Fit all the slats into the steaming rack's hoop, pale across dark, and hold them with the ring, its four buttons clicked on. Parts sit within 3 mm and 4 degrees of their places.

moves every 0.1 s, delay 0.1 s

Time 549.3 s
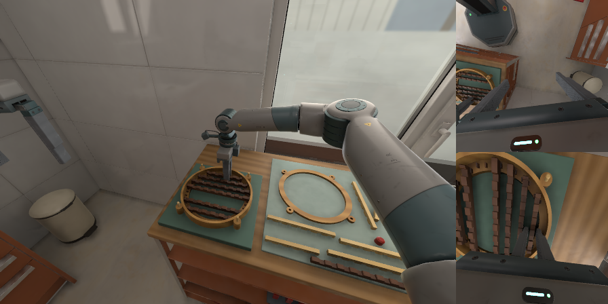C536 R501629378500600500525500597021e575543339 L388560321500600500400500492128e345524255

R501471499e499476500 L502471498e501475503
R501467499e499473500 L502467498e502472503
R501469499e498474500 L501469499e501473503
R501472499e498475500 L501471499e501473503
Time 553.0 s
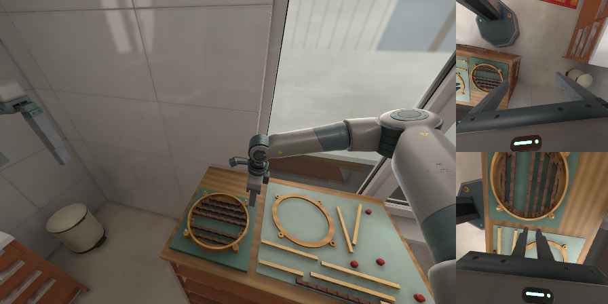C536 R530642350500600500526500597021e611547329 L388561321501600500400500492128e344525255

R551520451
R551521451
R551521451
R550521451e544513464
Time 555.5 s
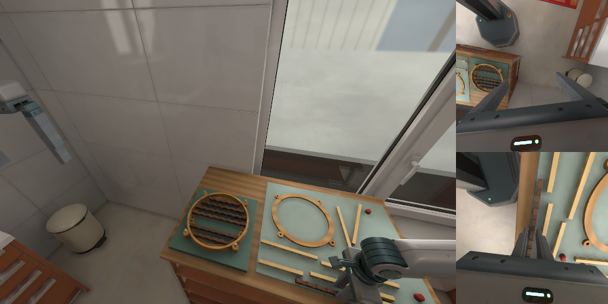C536 R593674291500600500527500596021e663565266 L388561321500600500400500492128e344525256

hold
hold
R500507500
R499513500
R499517500
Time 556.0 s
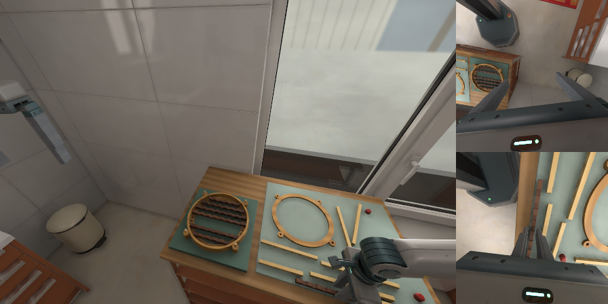C536 R593675291500600500527500596021e663566268 L388561321500600500400500492128e344525256

R499516500
R500511500
hold
hold
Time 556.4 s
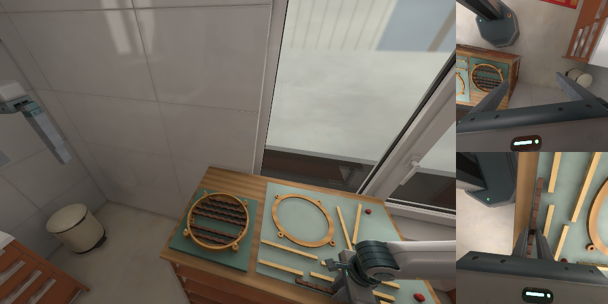C536 R593680291500600500527500596021e662568270 L388561321500600500400500492128e344525256

R500500499
R500500499500500500479
hold
hold
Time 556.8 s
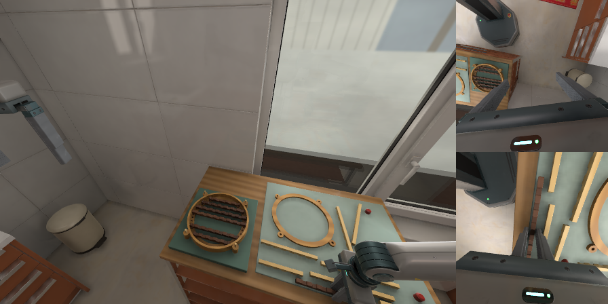C536 R593680291500600500527500596011e662568270 L388561321500600500400500492128e344525256

R500499499
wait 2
R500487499
R497474501
R487461509
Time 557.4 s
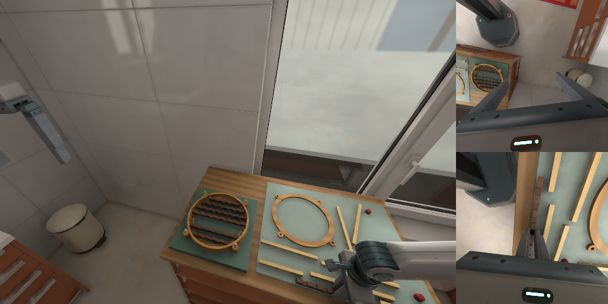C536 R593677291500600500527500596012e662566269 L388561321500600500400500492128e344525256

R473458519
R459465530
R448477538
R442487543
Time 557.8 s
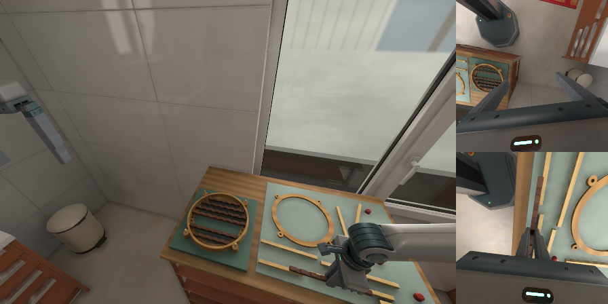C536 R579665301500600499527500596012e658566280 L388561321500600500400500492128e344525256

R439493544e453507577
R438495543e448505573
R437496542501499501500
R437497541
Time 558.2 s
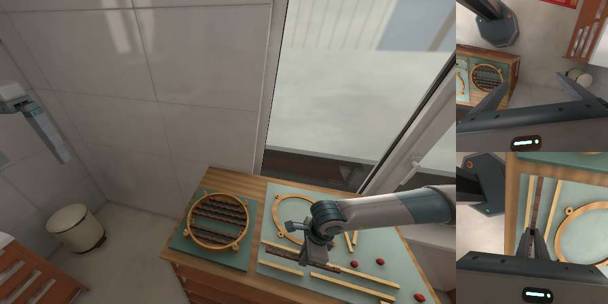C536 R560664315500600499527501596012e641568304 L388561321500600500400500492128e344525255

R436497540
R435497538e438504551
R434497537
R433496535
